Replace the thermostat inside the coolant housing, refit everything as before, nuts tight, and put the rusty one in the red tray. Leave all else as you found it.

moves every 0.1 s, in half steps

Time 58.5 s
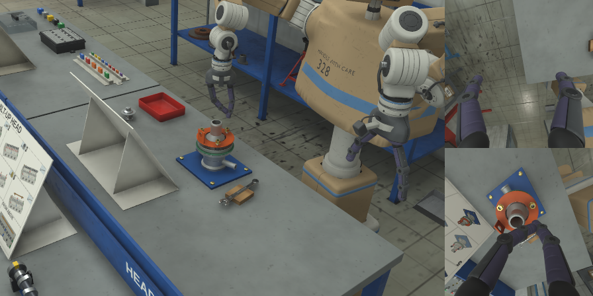C532 R507689602500600500600500504001t500516643i500534656e506598653 L586645463500600500450500586126t500575646i500426647e636572490

Rt500421515i500545490
Rt500418498i500541489
Rt500448491i500523492
Rt500475492
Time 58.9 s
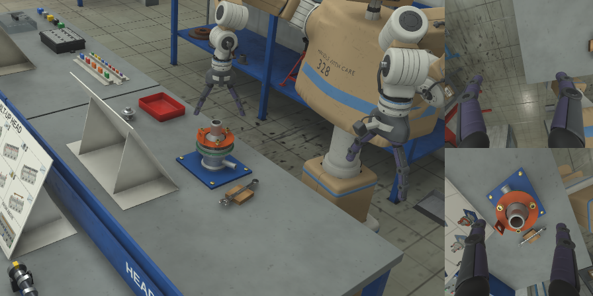C532 R507689602500600500600500504126t500428648i500578647e506598653 L586645463500600500450500586126t500575646i500426647e636572490

Rt500491496i500501499
Rt500497499i500499500
R502500502t500512500i500486500
R502502498498496500500t500513500
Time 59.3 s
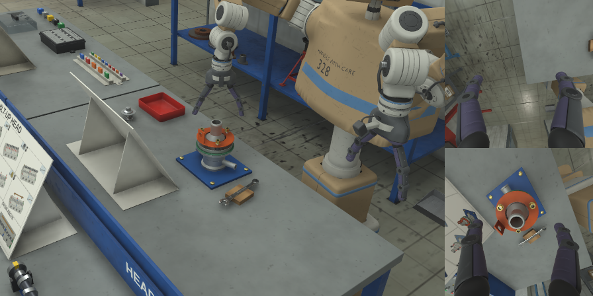C532 R507689602500600500600500504121t500431648i500569648e506598653 L586645463500600500450500586126t500575646i500426647e636572490

R503504495498490500500
R502506492500488500500t500505498i500492499
R502506490500488500500t500505500i500490500
R502506490500488500500t500506500i500489500
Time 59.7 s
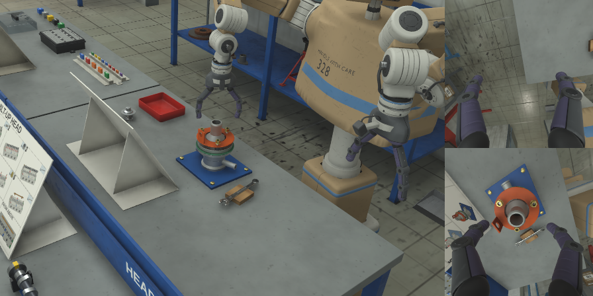C532 R507691600500600500599500513100t500440646i500557647e506599651 L586645463500600500450500586126t500575646i500426647e636572490

R502506490500488500500t500507500i500489500
R502508490500486500500t500508500i500488500
R502508490500486502500t500507500i500488500
R504506491498488502500t500507500i500488500
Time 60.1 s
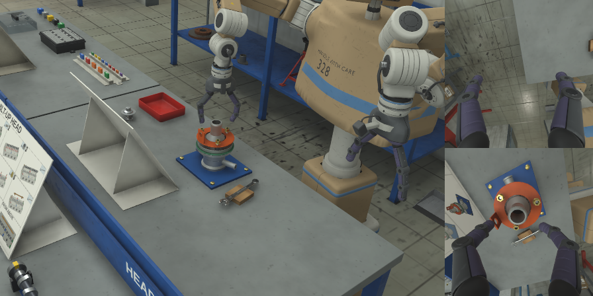C532 R508693597500600500597500523077t500449646i500542647e506600647 L586645463500600500450500586126t500575646i500426647e636572490

R504506491498488500500t500507500i500488500
R502506492500488500500t500508500i500488500
R502506492500488500500t500508500i500488500
R502506490500486500500t500508500i500488500
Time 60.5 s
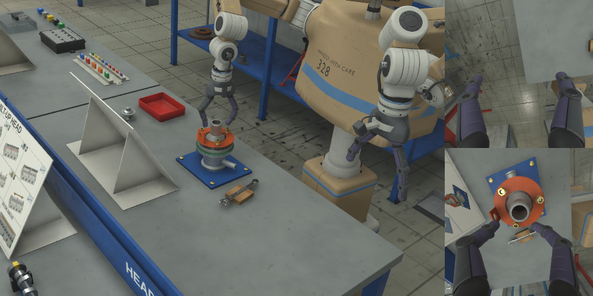C532 R508694595500600500595500531053t500459646i500528647e506601645 L586645463500600500450500586126t500575646i500426647e636572490

R504508491500486500500t500511500i500489500
R502508490500486500500t500512500i500495500
R502508490498486500500t500512500i500496500
R502506490498486500500t500513500
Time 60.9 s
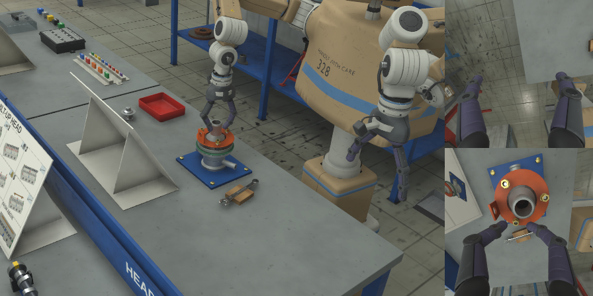C532 R508697592501600500591499541030t500473646i500520647e506602642 L586645463500600500450500586126t500575646i500426647e636572490

R502508490500488502500t500505498i500490497
R502508490500488502500t500505500i500499500
R502510490500486500500
R502512492500488500500
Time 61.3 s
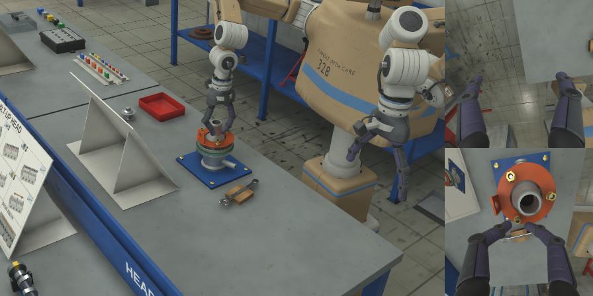C532 R508699590500600500587500550021t500480646i500518646e507604639 L586645463500600500450500586126t500575646i500426647e636572490

R503516495498492500500t500501500
R502520498498496500500
R502524502
R501524504
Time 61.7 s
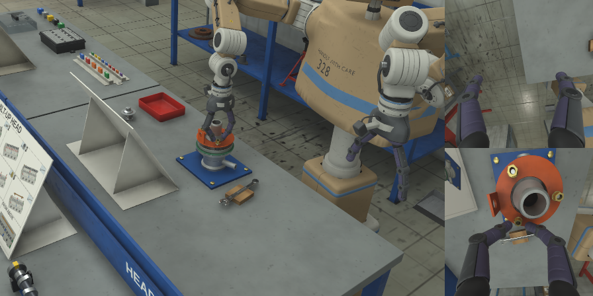C532 R508704589501600500585500552021t500480646i500519647e507607637 L586645463500600500450500586126t500575646i500426647e636572490

R501518504
hold
R502500502
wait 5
R499498504
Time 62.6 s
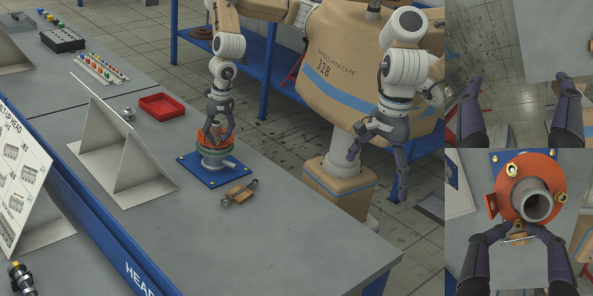C532 R508706589501600500586500552021t500481646i500519647e506609636 L586645463500600500450500586126t500575646i500426647e636572490

hold
R501498504
hold
hold
R502496502500504500500t500506500i500495500
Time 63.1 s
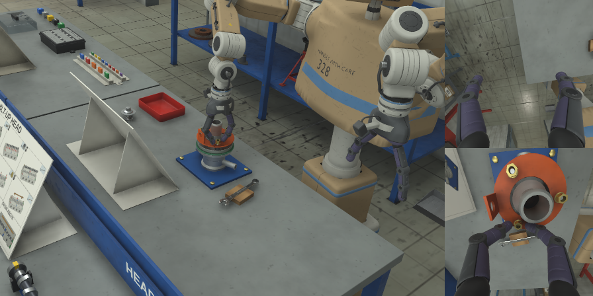C532 R508706589501600500586500552021t500481646i500519647e506609637 L586645463500600500450500586126t500575646i500426647e636572490

R501496504500508500500
R501498504500508500500t500506500i500495500
Rt500501500i500495500
Ri500495500
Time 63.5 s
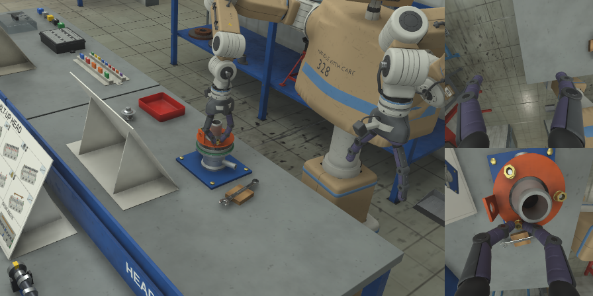C532 R508706589501600500588500548011t500485647i500513647e506609637 L586645463500600500450500586126t500575646i500426647e636572490

R502498502500496500500i500494500
R502498502500478500500t500506498i500495498e506490493
R502498502500456500500t500510496i500491495
R502498502500430502500t500513495i500487493
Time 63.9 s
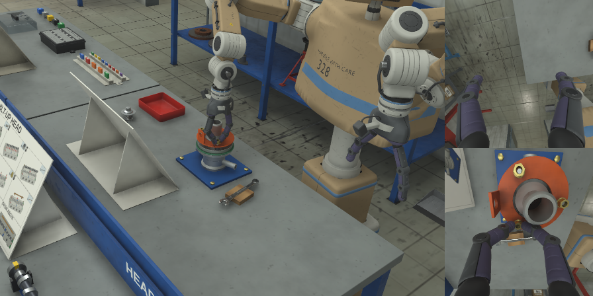C532 R508706589501600500575500566008t500486646i500511647e507607636 L586645463500600500450500586126t500575646i500426647e636572490

R502496502500418500500
R501488504500442500500
R501476504498478500500
R501456506t500510496i500486494
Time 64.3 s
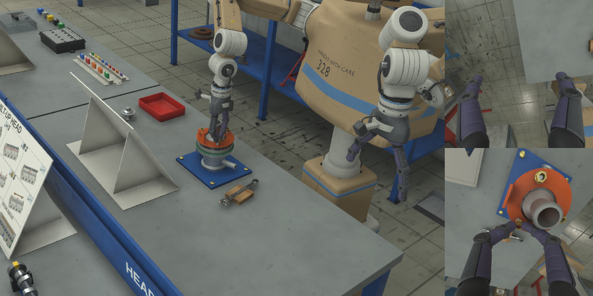C532 R508703589500600500549500587008t500487646i500512646e508604636 L586645463500600500450500586126t500575646i500426647e636572490

R496438511
R482440527
R467454544
R452474566
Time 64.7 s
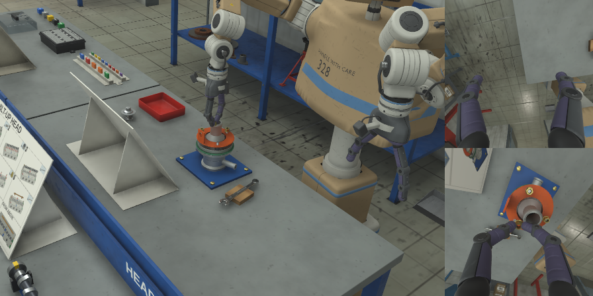C532 R503692595500600499549500587008t500487646i500512646e508597644 L586645463500600500450500586126t500575646i500426647e636572490

R441490580
R433496588e486510569
R433498588e486522569
R435498589e489526565
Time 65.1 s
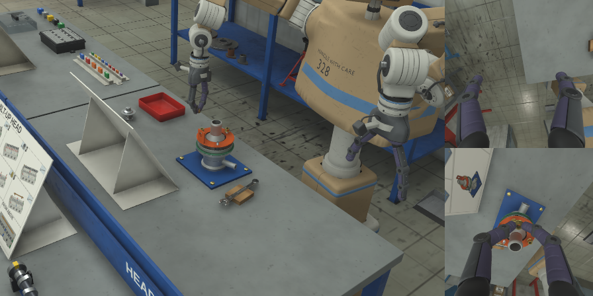C532 R489691613501600499549500587008t500487646i500512646e506598659 L586645463500600500450500586126t500575646i500426647e636572490

R435500589
R441504582
R446512575
R460536555e492534519
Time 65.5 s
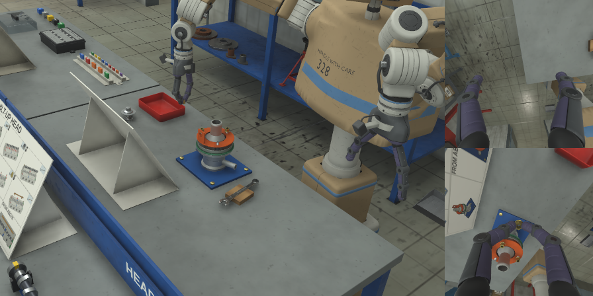C532 R476694630501600499549500587008t500487646i500512646e505602671 L586645463500600500450500586126t500575646i500426647e636572490

R477562534502500502500e486550507
R491586514e482568496
R499600504e484572491
R502606500
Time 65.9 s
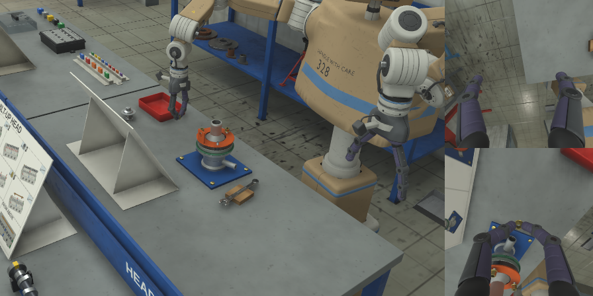C532 R474713633501600500549499587008t500487646i500512646e502615672 L586645463500600500450500586126t500575646i500426647e636572490

R504604501
R504598501
R502580498e498562481
R502560498
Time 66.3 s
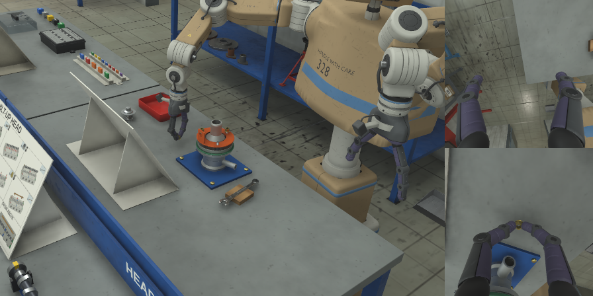C532 R474732632501600500549499587008t500487646i500512646e501628668 L586645463500600500450500586126t500575646i500426647e636572490

R504540501
R504518501
hold
hold
hold
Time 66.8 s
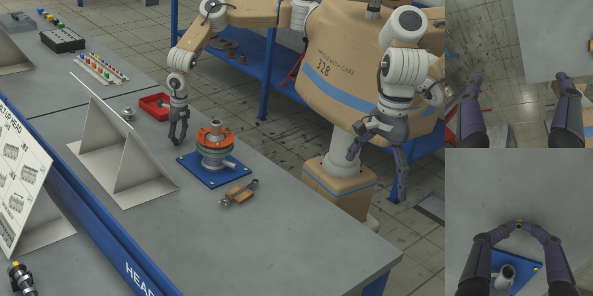C532 R474736632500600500549500587008t500487646i500512646e501632667 L586645463500600500450500586126t500575646i500426647e636572490

hold
hold
R502496500
hold
R504496499
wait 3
R502498502t500505498i500492497
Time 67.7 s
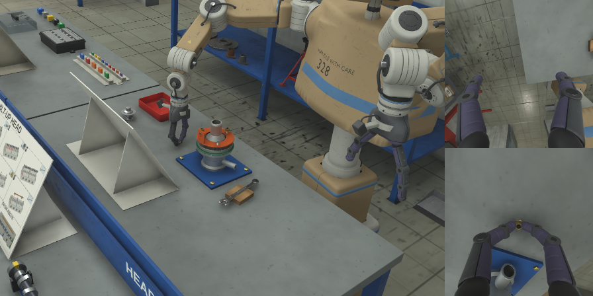C532 R475736632500600500549500587008t500487646i500512646e501632667 L586645463500600500450500586126t500575646i500426647e636572490

R502500502t500499500i500499500
Rt500498500i500502500
R502494500t500496500i500504500
R502474500t500494500i500507500
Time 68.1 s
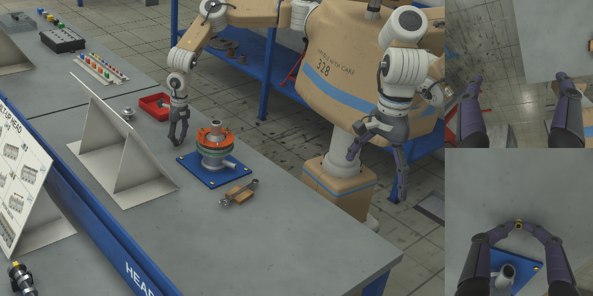C532 R475736632500600500549500587014t500484646i500515647e501632667 L586645463500600500450500586126t500575646i500426647e636572490

R505450497500502500500
R518430481500510500500t500498500i500503500
R532418464500520500500
R543416450500528498500
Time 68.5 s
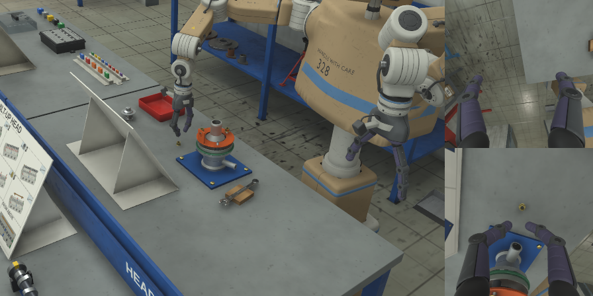C532 R478721627499600499557501582022t500480646i500519647e501625669 L586645463500600500450500586126t500575646i500426647e636572490

R551422439500534498500
R555422432500538498500
R555426432502538498500e503450447
R552432437500534498500e508440442
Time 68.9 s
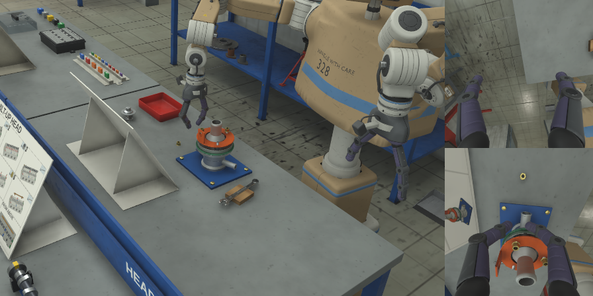C532 R489706613499600500577501564022t500480646i500519647e501616662 L586645463500600500450500586126t500575646i500426647e636572490

R546442444500530498500e511448447
R535472460500522498500e506476458
R523504476500514498500
R510524492
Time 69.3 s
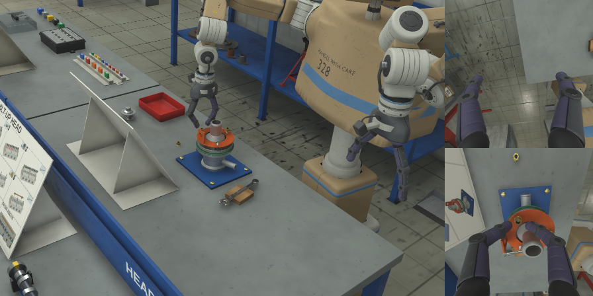C532 R495702605500600500585500553022t500480646i500519647e502610654 L586645463500600500450500586126t500575646i500426647e636572490

R502528500500502500500
R502518502
hold
R504498503
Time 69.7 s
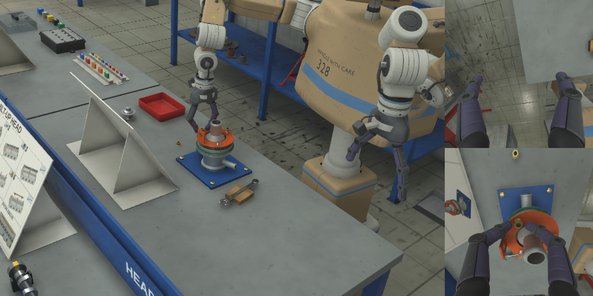C532 R495705605500600500585500552022t500480646i500519647e502613653 L586645463500600500450500586126t500575646i500426647e636572490

hold
hold
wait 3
R501500504
hold
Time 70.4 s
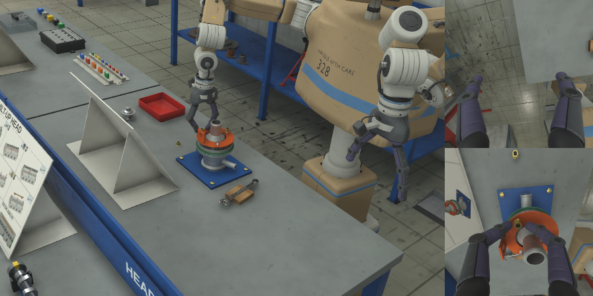C532 R495706605500600500585500552022t500480646i500519647e502613653 L586645463500600500450500586126t500575646i500426647e636572490

hold
hold
R502496502500528500500t500506500i500495500
R502496502500550500500
R502498502500540500500t500506500i500495500
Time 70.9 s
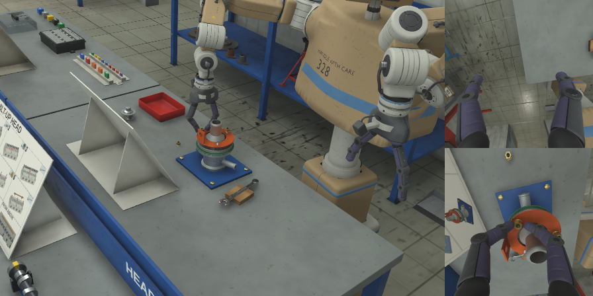C532 R495706605500600500593500536014t500485646i500516647e501614654 L586645463500600500450500586126t500575646i500426647e636572490

Ri500494500
Rt500500499i500494500
R504498503500496500500t500502499i500498499
R502498502500480500500t500507498i500494497
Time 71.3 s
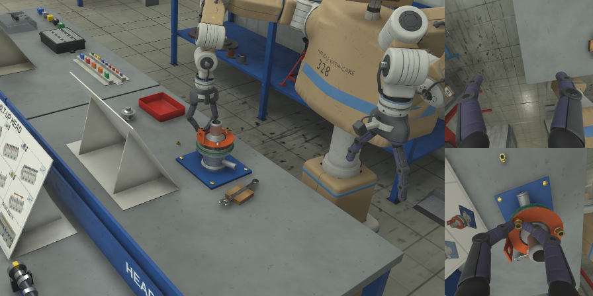C532 R495706605500600500595500531010t500485646i500512647e501614654 L586645463500600500450500586126t500575646i500426647e636572490

R502498502498458500500t500511497i500489495
R502498502498430500500t500512495i500486493
R504496503500416500500
R504488503500442500500i500486494
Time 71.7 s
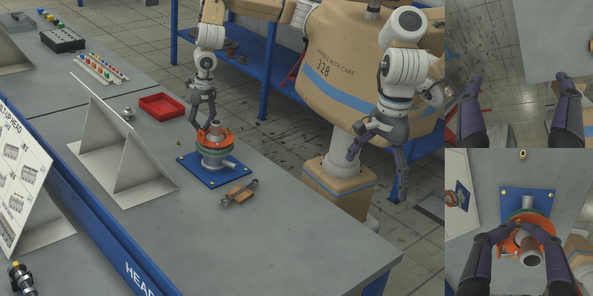C532 R495706605500600500572500569008t500487646i500512646e502612653 L586645463500600500450500586126t500575646i500426647e636572490

R502480502500478500500
R494468507t500510496
R485466511500500500500
R469490520e502488509
